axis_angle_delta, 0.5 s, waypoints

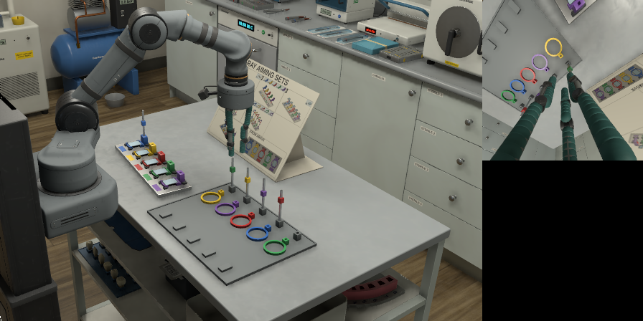R 536 -33 163, 0 0 -100, 3 100 0, 28. Base. Camera -405 -1285 951, 54 70 -47, 80 -60 2

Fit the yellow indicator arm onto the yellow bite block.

position: 0.5 -4.6 -1.6; rotation: -0.94 -0.31 0.15 0.6
base: 0.0 0.0 0.0
